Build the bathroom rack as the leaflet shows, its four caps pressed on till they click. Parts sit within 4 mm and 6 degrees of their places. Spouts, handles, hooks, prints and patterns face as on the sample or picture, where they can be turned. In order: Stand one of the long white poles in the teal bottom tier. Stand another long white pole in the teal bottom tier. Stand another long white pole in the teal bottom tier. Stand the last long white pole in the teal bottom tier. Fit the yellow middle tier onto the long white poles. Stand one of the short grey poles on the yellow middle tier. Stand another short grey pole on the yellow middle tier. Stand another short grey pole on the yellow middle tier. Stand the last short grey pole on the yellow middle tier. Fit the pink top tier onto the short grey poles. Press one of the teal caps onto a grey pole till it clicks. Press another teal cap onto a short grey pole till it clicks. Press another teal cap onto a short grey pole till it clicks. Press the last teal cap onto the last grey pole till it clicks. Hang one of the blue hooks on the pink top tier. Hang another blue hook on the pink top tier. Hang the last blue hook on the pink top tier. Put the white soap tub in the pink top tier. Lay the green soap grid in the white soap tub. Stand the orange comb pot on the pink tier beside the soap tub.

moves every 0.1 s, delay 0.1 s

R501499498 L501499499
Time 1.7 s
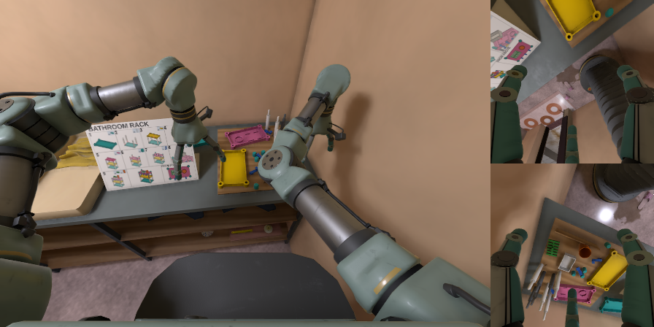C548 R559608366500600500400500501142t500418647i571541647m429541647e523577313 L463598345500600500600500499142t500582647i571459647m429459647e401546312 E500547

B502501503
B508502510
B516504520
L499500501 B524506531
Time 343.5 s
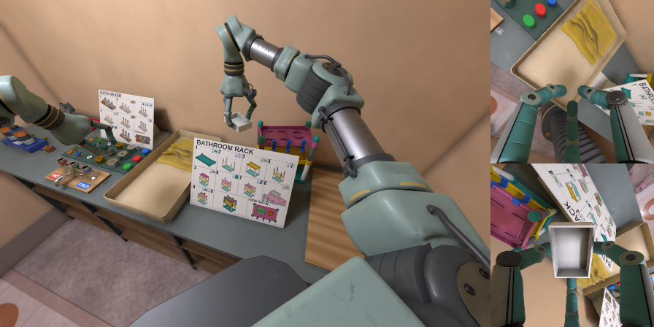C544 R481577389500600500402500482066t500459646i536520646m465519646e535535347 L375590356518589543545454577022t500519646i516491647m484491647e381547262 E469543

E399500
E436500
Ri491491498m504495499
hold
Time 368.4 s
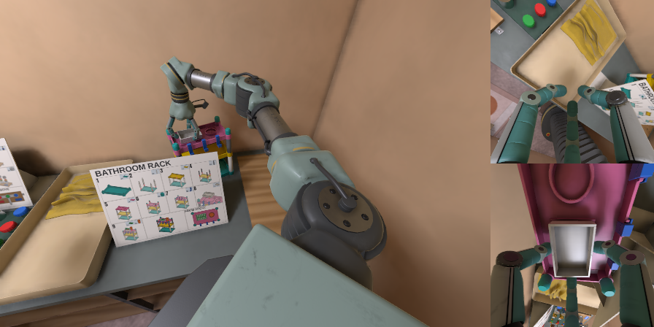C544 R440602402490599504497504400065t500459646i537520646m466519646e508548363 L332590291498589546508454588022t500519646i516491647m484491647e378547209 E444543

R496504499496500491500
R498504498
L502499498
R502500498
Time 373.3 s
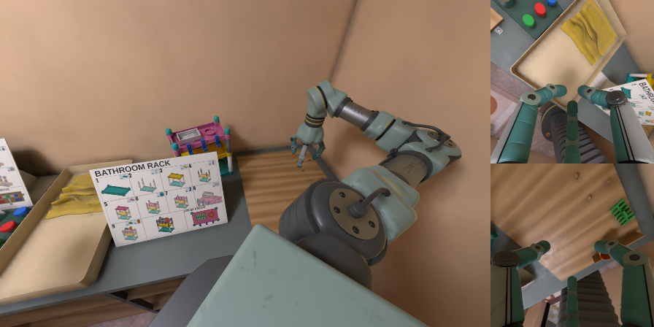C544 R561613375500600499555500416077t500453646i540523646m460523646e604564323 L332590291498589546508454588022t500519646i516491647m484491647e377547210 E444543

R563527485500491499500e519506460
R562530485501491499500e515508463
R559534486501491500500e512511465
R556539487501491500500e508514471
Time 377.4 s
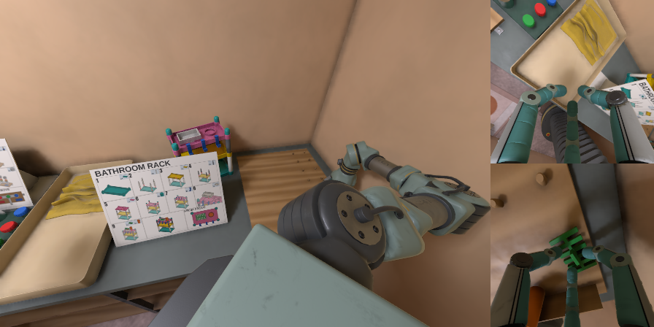C544 R603659367500600500574500433036t500474647i523513646m478512646e611581299 L332590292498589546508454588022t500519646i516491647m484491647e377548210 E444543

Rt500505500i495497500m505497500
Rt500505500i495497500m505498500
Rt500505500i496497500m504498500
Rt500505500i495497500m505497500
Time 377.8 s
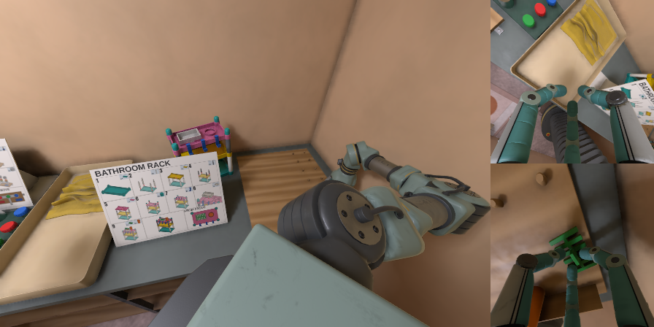C544 R603659367500600500574500433024t500480647i518511647m483510647e611581299 L332590292498589546508454588022t500519646i516491647m484491647e377548210 E444543

Rt500505500i495497500m505497500
Rt500505500i495497500m505497500
Rt500505500i495497500m505497500
Rt500505500i495497500m505497500
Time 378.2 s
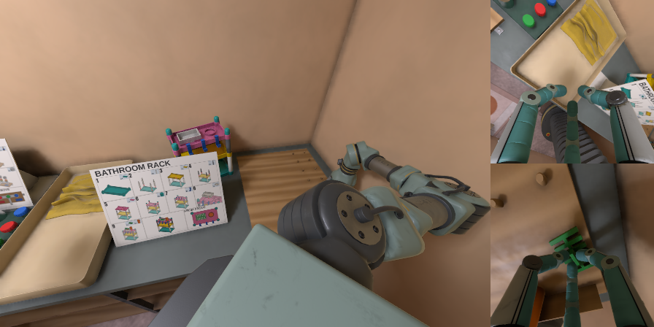C544 R603659367500600500574500433012t500487647i513507647m488507647e611581299 L332590292498589546508454588022t500519646i516491647m484491647e377548210 E444543

Rt500505500i499500499m505497499
Rt500506500m501500499
Rt500506499
Rt500503498i493495497m505498498
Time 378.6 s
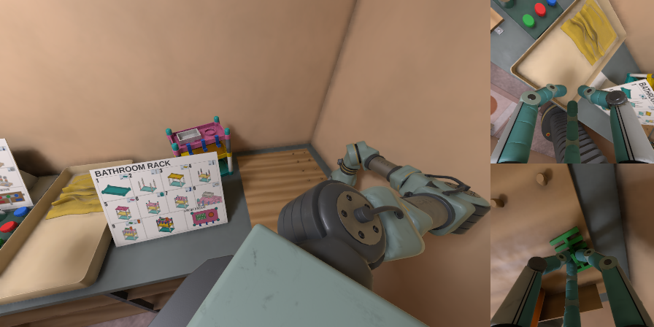C544 R603659367500600500574500433006t500491647i513508648m492504647e611581299 L332590292498589546508454588022t500519646i516491647m484491647e377548210 E444543

Rt500504497i488492495m509495496
Rt500507495i484489492m513492493
Ri485491492m512495493
R500497498i487492493
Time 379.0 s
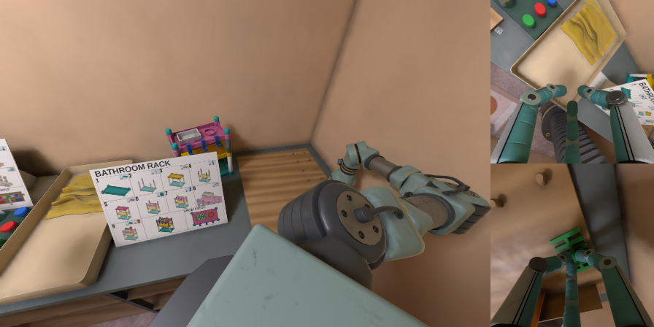C544 R603659367500600500574500433003t500492647i511507647m493503646e611581299 L332590292498589546508454588022t500519646i516491647m484491647e377548210 E444543

R500491498m511497494
R500483498e502494500
R495470498e504488499
R489460496
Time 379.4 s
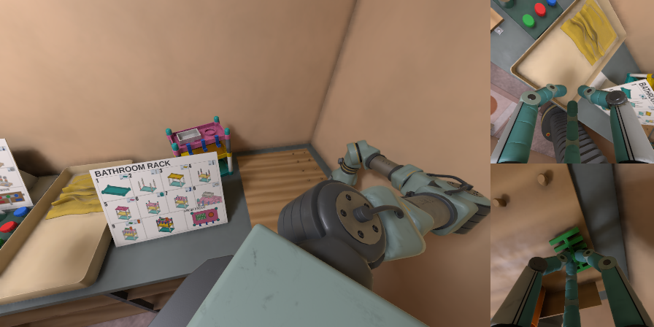C544 R603657366500600500575500433003t500492646i511506647m493502646e611580299 L332590292498589546508454588022t500519646i516491647m484491647e377548210 E444543

R477456494
R468457492i487491492m512498494
R465464493500501500500
R467469494500503500500e500490507
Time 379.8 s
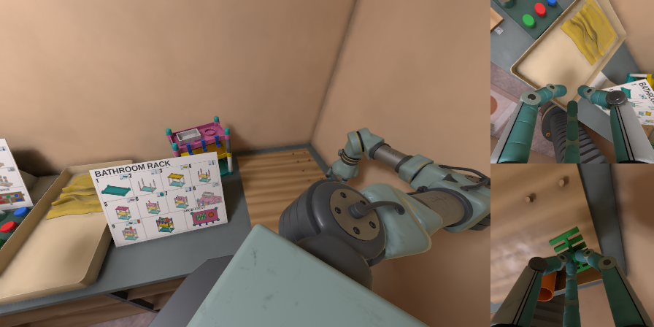C544 R596643365500600500575500433003t500492646i511506647m493503646e613573298 L331590292498589546508454588022t500519646i516491647m484491647e377548210 E444543

R466473499500506500500e497495513
R460473503500509501500e494498520
R452471509500513500500e490496531
R445470511500515500500e486495539
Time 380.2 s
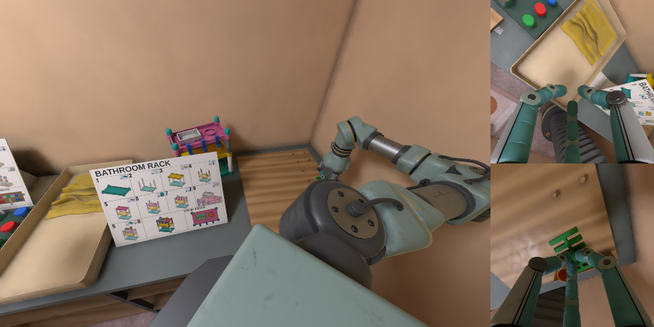C544 R583633365501600500570500429003t500492646i511506647m494503646e613570301 L332590292498589546508454588022t500519646i516491647m484491647e377548210 E444543

R441469513500515500500e481494546
R440470513500515501500e478495547
R440470514500516501500e473495550
R441471514500516500500i487491492m512499494e469493551
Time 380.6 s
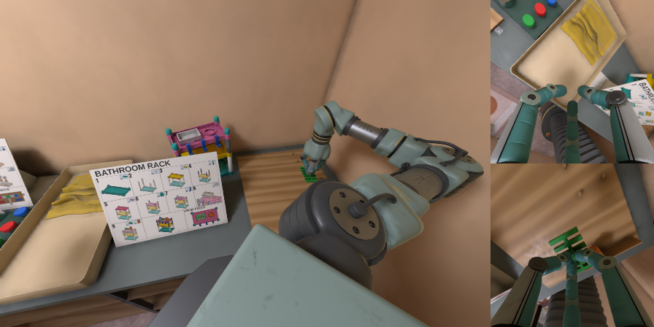C544 R563623370501600500556500417003t500492646i511506647m494503646e608568315 L332590292498589546508454588022t500519646i516491647m484491647e377548210 E444543

R441471515500516500500e466490551
R440471515500515500500e461486551
R440471515500516501500i486492492m511494494e458482549
R440470515500516501500e455481546
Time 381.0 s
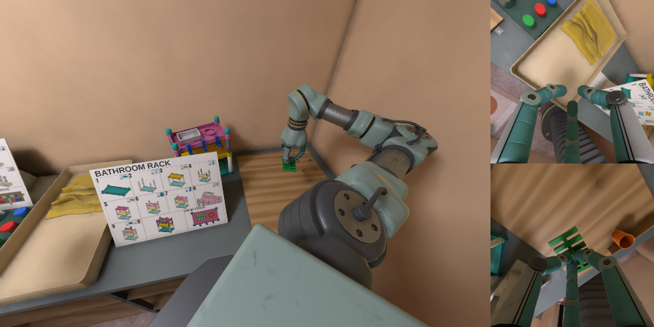C544 R542613376501600500539500408003t500492646i512506648m494503646e597564333 L332590292498589546508454588022t500519646i516491647m484491647e377547210 E444543

R440471514500516500500
R440471514500515500500
R440471515501515500500
R440471515501515501500
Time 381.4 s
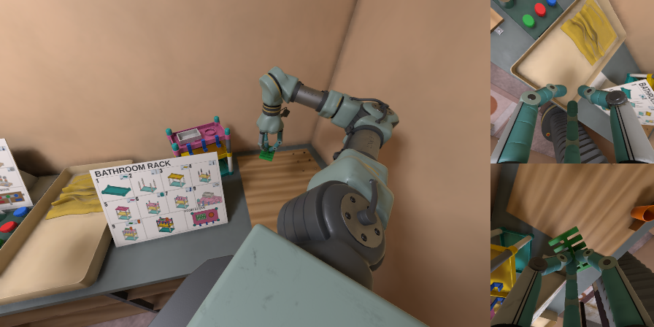C544 R520603382501600500520499402003t500492646i511506648m494502646e581557348 L332590291498589546508454588022t500519646i516491647m484491647e377548209 E444543

R440471515500516501500
R440471514500516501500
R440472514500516500500
R440471514501515500500i487492492m511496493
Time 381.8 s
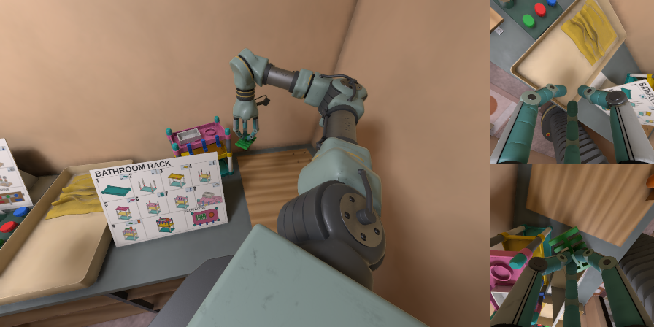C544 R499593388500600500501500400003t500492646i511506648m494502646e562546358 L332590291498589546508454588022t500519646i516491647m484491647e377548209 E444543

R440473515501515500500
R439474515501515501500
R438477515500516501500
R438480515500516500500
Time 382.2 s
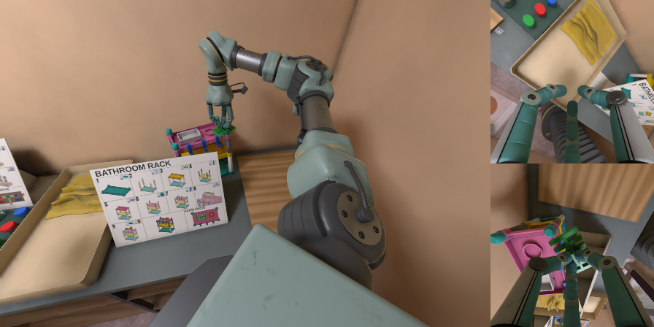C544 R477584394501600500482500402003t500492646i511506647m494502646e540537363 L332590291498589546508454588022t500519646i516491647m484491647e377547209 E444543

R438486515501515500500
R439493515501515500500
R445505513501514501500
R454517511501513501500
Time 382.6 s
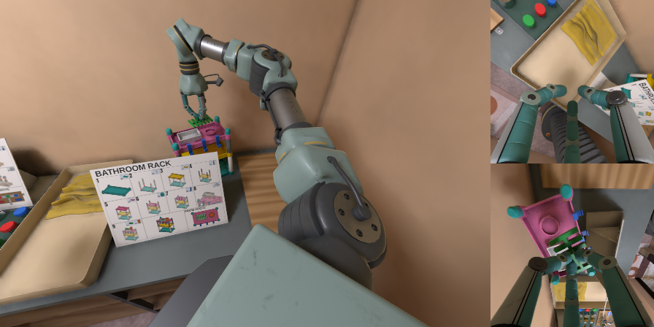C544 R455579400501600499464500407003t500492646i511506647m494502646e513532362 L332590291498589546508454588022t500519646i516491647m484491647e378547209 E444543

R469528507501511500500
R483533503501510500500
R494529500
R500522499501503501500m512497494
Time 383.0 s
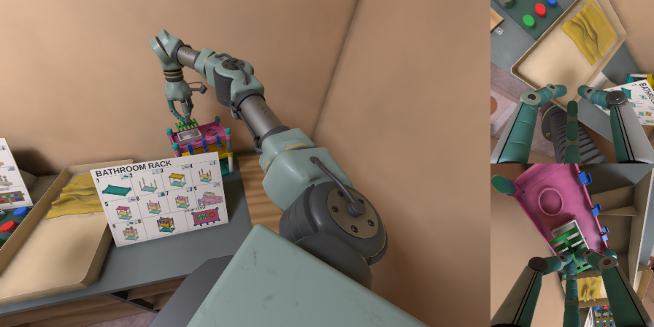C544 R442588404501600499450500413003t500492646i511506647m494502646e495537358 L333590291498589546508454588022t500519646i516491647m484491647e378547209 E444543

R502512498
hold
R502500497
hold
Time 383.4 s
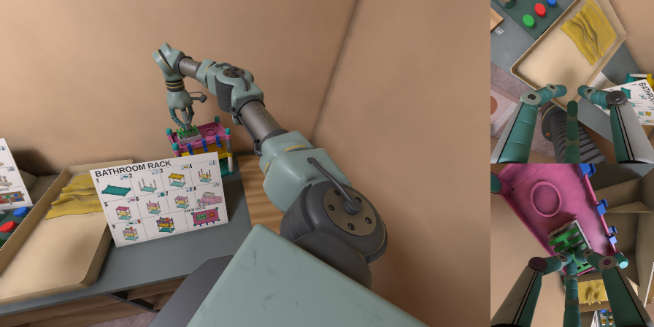C544 R441594405500600500448500415003t500492646i511506647m494503646e496541359 L332590291498589546508454588022t500519646i516491647m484491647e378547208 E444543

hold
hold
hold
Ri488491493
hold
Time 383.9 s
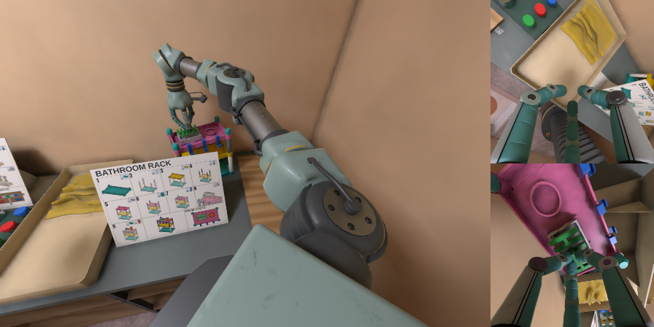C544 R441594405500600500448500415003t500492646i511506647m494503646e496541359 L332590291498589546508454588022t500519646i516491647m484491647e378547209 E444543

R502498496
hold
R503498496
hold
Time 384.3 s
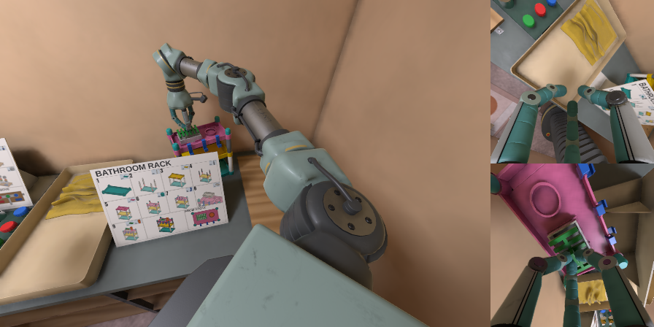C544 R441594404500600500448500415003t500492646i512506647m494503646e497541359 L332590291498589546508454588022t500519646i516491647m484491647e378547209 E444543

hold
R501499497
hold
R501500497499500501500
R501500498499500502500
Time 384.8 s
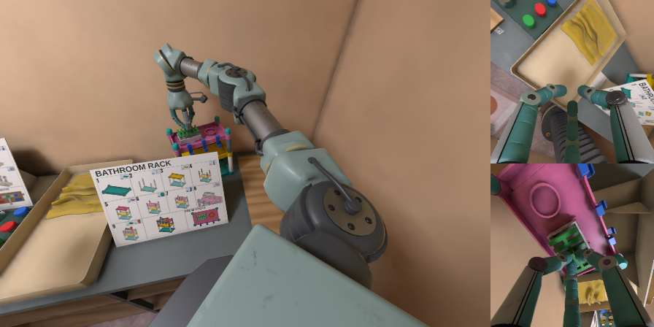C544 R442594404500600500448500415003t500492646i512506647m494503646e497541359 L332590291498589546508454588022t500519646i516491647m484491647e378547209 E444543

R501500499498501503500
R501500499499501503500
R501500499
R502500498500500501500
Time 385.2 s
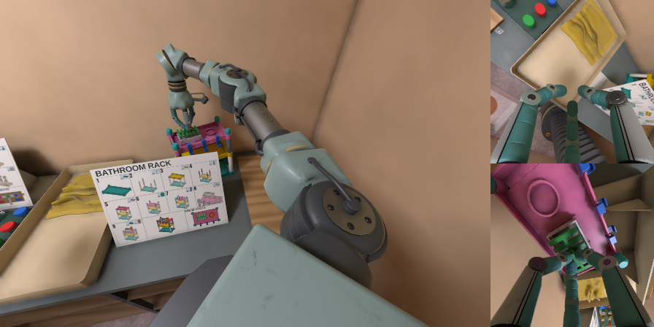C544 R441595405497600498447497415003t500492646i512506647m494503646e497542359 L332590291498589546508454588022t500519646i516491647m484491647e378547209 E444543

hold
hold
hold
R502499497501500502500
R503499497501500503500
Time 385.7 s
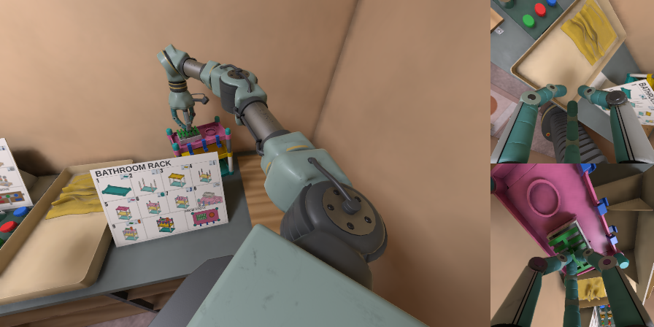C544 R441595405496600498447496415003t500492646i512506647m494503646e498542360 L332590291498589546508454588022t500519646i516491647m484491647e378547209 E444543

R503501497501500503500
R502503497
R504503497
R505502496
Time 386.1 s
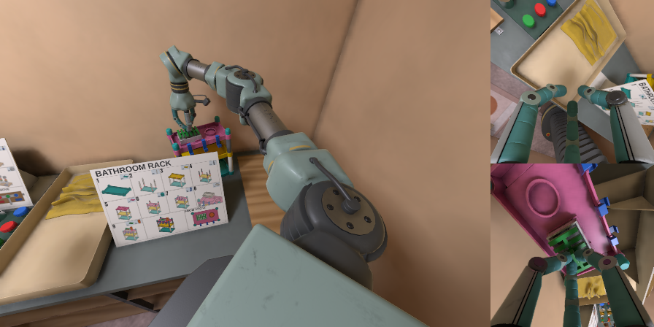C544 R442596405493600499448496415003t500492646i512506647m494503646e502543361 L332590291498589546508454588022t500519646i516491647m484491647e378547208 E444543

hold
R502500497499500498500i486493493m510495494
R500501499498500495500
R498503499496500491500
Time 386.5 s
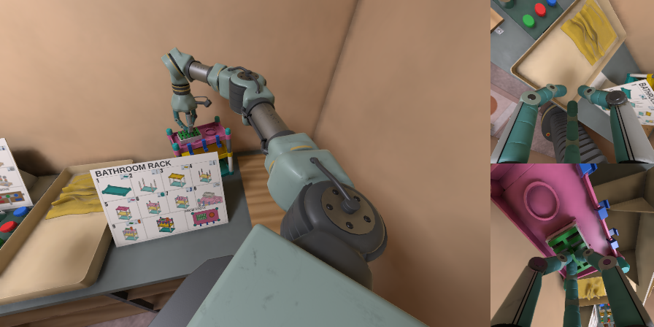C544 R443597404494600499448496415003t500492646i512506648m494503646e503544361 L332590291498589546508454588022t500519646i516491647m484491647e378547209 E444543

R497504499496500490500
R497506497
R499508496
R502509496
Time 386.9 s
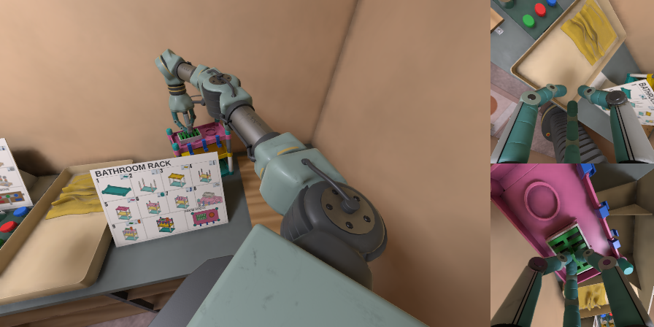C544 R442599405504600494447497415003t500492646i511506648m494502646e487544355 L332590291498589546508454588022t500519646i516491647m484491647e378547209 E444543

R503508497
hold
hold
R502499495
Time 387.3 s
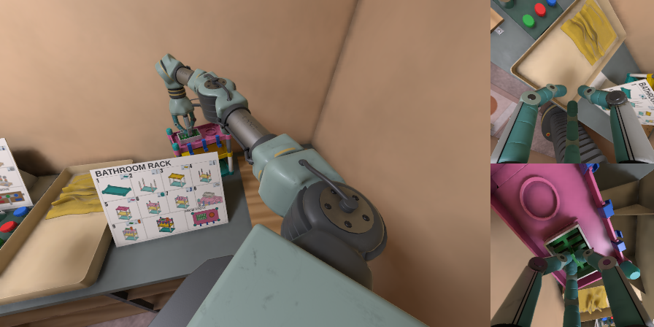C544 R441602405504600494447497415003t500492646i511506648m494502646e485546355 L332590291498589546508454588022t500519646i516491647m484491647e378547208 E444543

hold
hold
hold
hold
hold
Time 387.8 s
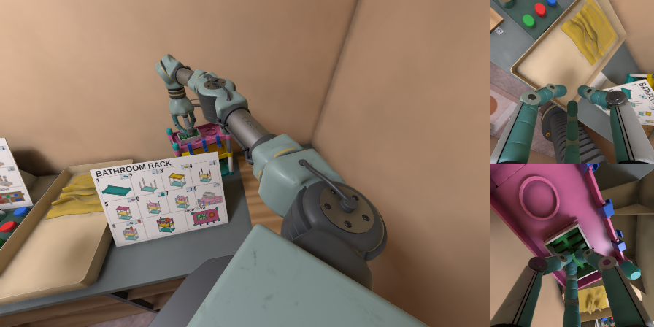C544 R441602405504600494447497415003t500492646i511506648m494502646e485546355 L332590291498589546508454588022t500519646i516491647m484491647e378547209 E444543

Rt500504498i494496497m505498497
Rt500499500i501500500m499500500
Rt500498500i501501500m499501500
Rt500497500i502501500m498502500
Rt500496500i503502500m497502500
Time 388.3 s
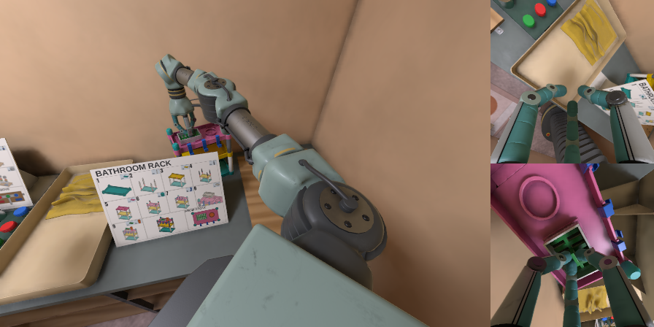C544 R441602405504600494447497415006t500490647i513507648m492503646e486546355 L332590291498589546508454588022t500519646i516491647m484491647e378547209 E444543

Rt500494500i503502499m494504500
Rt500496500i502501499
Ri499500499
Rm498502500
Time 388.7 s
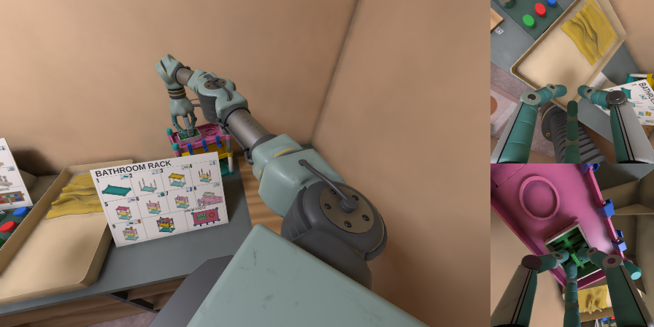C544 R441602405504600494447497415016t500485647i516509647m487506646e486546355 L332590291498589546508454588022t500519646i516491647m484491647e378547209 E444543

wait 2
Rm500501501
R503498495
hold
R503494495
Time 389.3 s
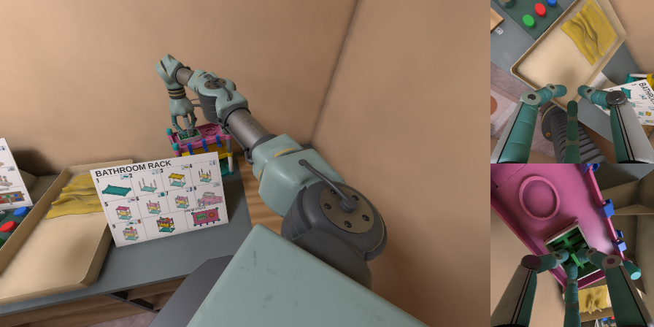C544 R441602405504600494447497415016t500485647i514508647m486508647e486546355 L332590291498589546508454588022t500519646i516491647m484491647e378547209 E444543

R503488496
R502482496
R502481495
R502485494
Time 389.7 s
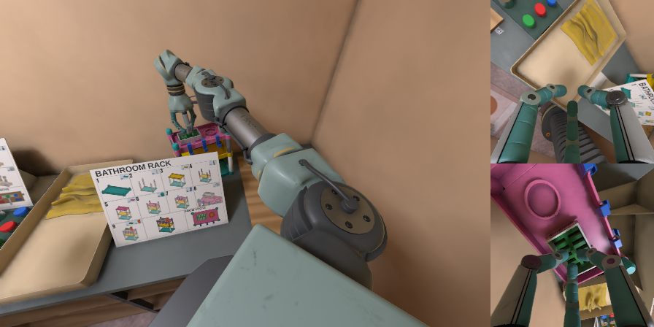C544 R441598406504600494447497415016t500485647i514508647m486508647e484544354 L332590291498589546508454588022t500519646i516491647m484491647e378547208 E444543

hold
R504496495
hold
R504499495
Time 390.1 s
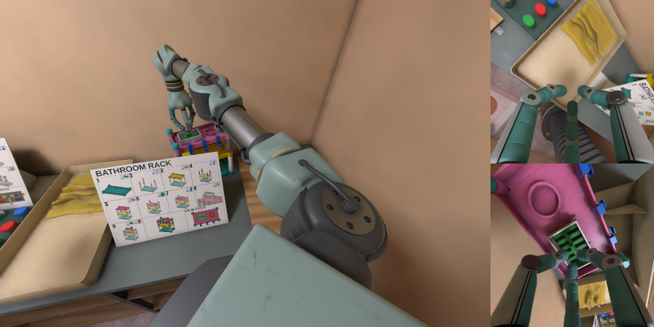C544 R441595406504600494447497415016t500485647i514508647m486508647e482543352 L332590291498589546508454588022t500519646i516491647m484491647e378547209 E444543

hold
hold
R505492494t500495500i504502500m496502500
R507486493t500486500i511506500m489506500
R513483491500501500500t500479500i518510500m482510500
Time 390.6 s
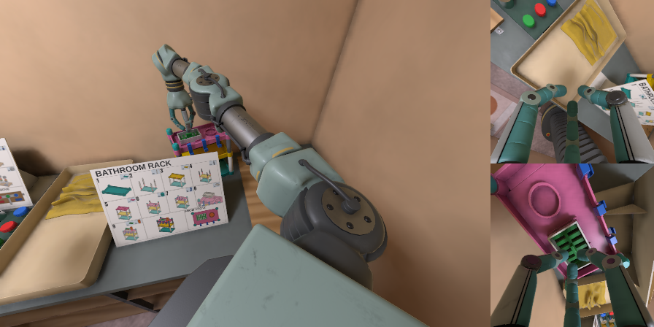C544 R441595405504600494447497415018t500484647i515509647m486508647e482542353 L332590291498589546508454588022t500519646i516491647m484491647e378547209 E444543

R520486488499501500500t500478500i519511500m481511500
R525487487
R530490485498500500500
R537494481
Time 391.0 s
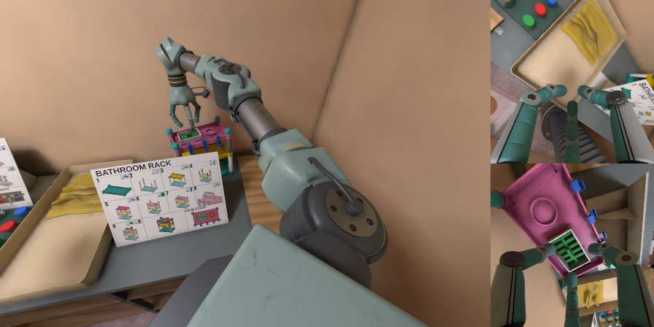C544 R447590403504600494446497416062t500460647i534519647m467519647e497538359 L333590291498589546508454588022t500519646i516491647m484491647e378547208 E444543

R545499477498500500500
R553503474498500500500
R559507472497501500500
R562510471497501500500
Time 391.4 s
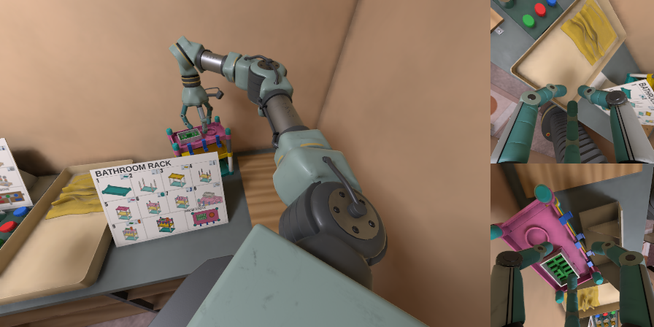C544 R461590396504600492446496416068t500458647i536521647m464521647e519538364 L332590291498589546508454588022t500519646i516491647m484491647e378547209 E444543

R562512471497501500500
R561514471497500500500
R560515472497500500500
R560517472497500500500
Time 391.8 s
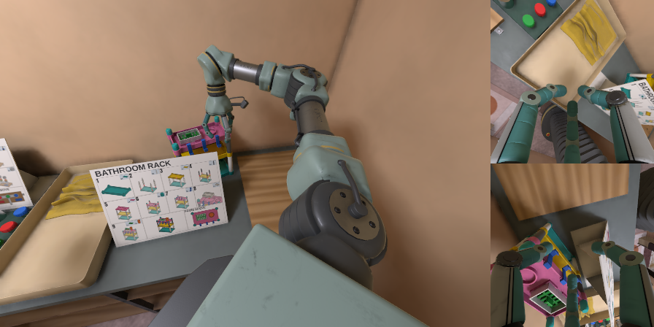C544 R485595385504599489445493417068t500458647i537521647m464521647e550545362 L332590291498589546508454588022t500519646i516491647m484491647e377547209 E444543

R560517472497501499500
R561517472497501499500
R561516472497501500500
R561516472497501500500
